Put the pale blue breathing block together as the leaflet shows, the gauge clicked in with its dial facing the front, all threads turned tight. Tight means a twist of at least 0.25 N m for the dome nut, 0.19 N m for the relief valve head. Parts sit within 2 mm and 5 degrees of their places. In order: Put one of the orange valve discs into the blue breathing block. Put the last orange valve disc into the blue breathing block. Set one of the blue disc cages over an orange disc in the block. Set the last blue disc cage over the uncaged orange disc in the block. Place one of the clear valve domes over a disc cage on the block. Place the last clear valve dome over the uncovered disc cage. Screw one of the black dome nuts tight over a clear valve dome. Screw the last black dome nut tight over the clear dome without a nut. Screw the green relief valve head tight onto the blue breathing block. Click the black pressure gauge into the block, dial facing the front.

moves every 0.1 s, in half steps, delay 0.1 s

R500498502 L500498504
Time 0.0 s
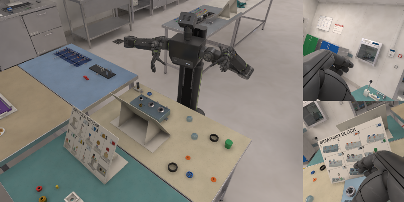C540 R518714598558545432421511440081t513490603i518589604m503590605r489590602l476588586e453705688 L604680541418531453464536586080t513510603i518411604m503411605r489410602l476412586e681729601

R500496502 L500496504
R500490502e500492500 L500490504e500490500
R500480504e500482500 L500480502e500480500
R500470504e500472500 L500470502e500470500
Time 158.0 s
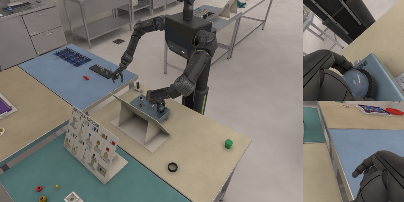C540 R434750604507588454401500485033t513508604i513570605m505537562r492534555l482533550e481675688 L518772547499600501441500420051t521492605i518428605m503429605r492464547l482465543e550683496

Lt487479497
L504500500498522500500
L504500500498562500500t487479496i502511499m503510498
L502500500498578500500e444494543
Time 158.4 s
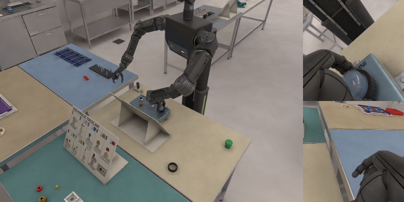C540 R434749603507588454401500485033t513508604i513570605m505537562r492534555l482533550e481675688 L518772547500600500438500421051t519492605i518428605m503429605r491464547l482465543e549683497

L500498500500558500500t485479496
hold
hold
L499498506i500508500m502512498
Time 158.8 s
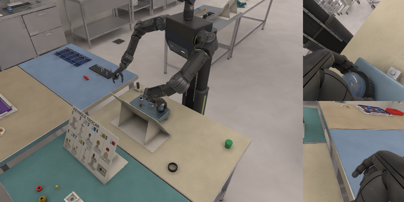C540 R435749603507588454401500485033t513508604i513570605m505537562r492534555l482533550e481675688 L519772546500600500416500446049t521490605i520430605m504428605r491464547l482465543e543683502

hold
Lt491489499i500504500m501507499
Lt499499500i500501500m500501500
Lt499501500i500499500m500499500
Lt498502500i500498500m500498500
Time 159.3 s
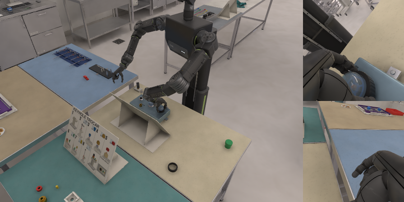C540 R434749603507588454401500485033t513508604i513570605m505537562r492534555l482533550e481675688 L519772546500600500415500447050t524491604i520429605m504428605r491464547l482465543e543683502

L498500504500482502500t497502500i500498500m500498500
L500500502500442502500t497502500i500498500m500497500
L502500500500406500500t495508500i499493500m500493500r500500501l500500501e562504452
L506498497500386500500t492509500i499493500m501494500r500500503l500502504
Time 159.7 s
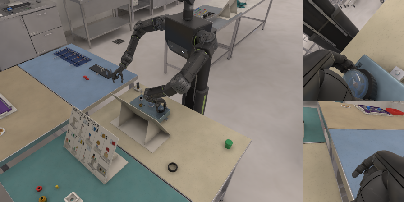C540 R434750604507588454401500485033t513508604i513570605m505537562r492534555l482533550e481675688 L518772547500600500427500432057t521495604i521425605m504424605r491464547l482465543e545683500

L504498498502380502500t493506500i499496500m501498500r500501503l500501503
L502498500502378502500t496501500r500502505l501501505e584496450
L502500500502382502500t498499500i500501500r500501503
L502500500500388502500r500500503l501501503
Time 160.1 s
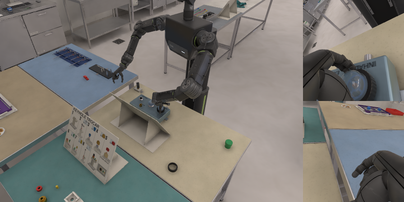C540 R434749603507588454401500485033t513508604i513570605m505537562r492534555l482533550e481675688 L518772546500600499492499400069t514502604i519420605m505421605r491465552l482467547e559683491

L502498502502394502500t499499500r500500502e570504478
L503494508506396501500l500500501e612548500
L503494508506392503500r500500501
L504498500502386504500r500500501
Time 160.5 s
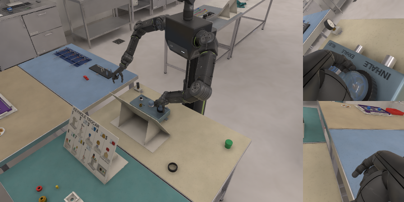C540 R434750603507588454401500485033t513508604i513570605m505537562r492534555l482533550e481675688 L518772547501600500554499416067t513501604i520421605m505421605r491466554l482467550e572685487

L503498494498382504500
L501500492498378502500r500501501
L501498492498378502500
L501498494498408502500
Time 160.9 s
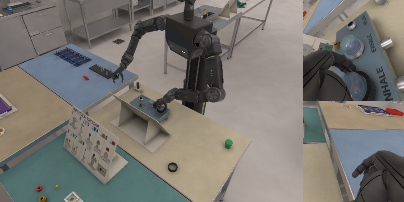C540 R435749603507588454401500485033t513508604i513570605m505537562r492534555l482533550e481675688 L518772547501600501596499473067t513501604i520421605m505421605r491466555l482467550e598702500

L504498496496450504500
hold
hold
L502500498
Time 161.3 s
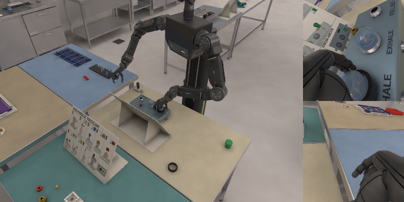C540 R434749603507588454401500485033t513508604i513570605m505537562r492534555l482533550e481675688 L518772547500600500600500503067t513501604i520421605m505421605r491466556l482467550e606709513

L502498500t500502500i500498500m500498500
L502480502
L504458500t500502500m500498500e500490482
L514448481500498500500
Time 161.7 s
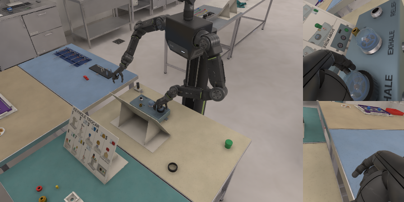C540 R434749603507588454401500485033t513508604i513570605m505537562r492534555l482533550e481675688 L518770547499600500600501503071t513502604i520419605m505419605r491466556l482467550e607709513

L530450455
L550468427502488500500
L564488408500478500500
L571504397500472500500
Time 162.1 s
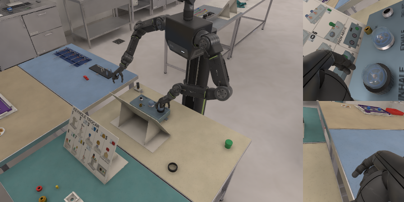C540 R434749603507588454401500485033t513508604i513570605m505537562r492534555l482533550e481675688 L524763538499600500600501508072t513503604i520419605m505419605r491466556l482467550e611704506

L573510395500472500500
L568510391500472500500
L564510390498474498500e543434468
L556510386498474498500
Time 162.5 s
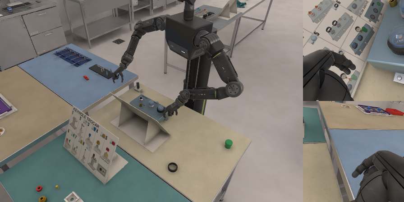C540 R435749603507588454401500485033t513508604i513570605m505537562r492534555l482533550e481675688 L536764518499600500597501525072t513503604i520419605m505419605r491466556l482467550e623693500

L548508383500474500500
L535506378500474500500
L527506375500474500500
L515504374498474500500
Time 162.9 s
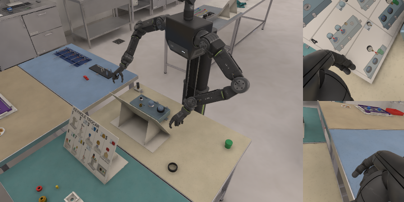C540 R434749603507588454401500485033t513508604i513570605m505537562r492534555l482533550e481675688 L544766497500600501591500540072t513503604i520419605m505419605r491466556l482467550e628683495

L503502375498474500500
L493500374498474500500
L483500375498474500500
L477498376498474500500
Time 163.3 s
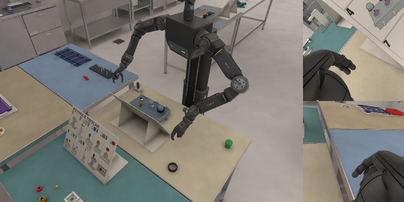C540 R434749603507588454401500485033t513508604i513570605m505537562r492534555l482533550e481675688 L543767474500600500584500555072t513503604i520419605m505419605r491466556l482467550e626680492

L471498378498474500500
L469502378500474500500
L467506379500472500500
L470514386498474498500
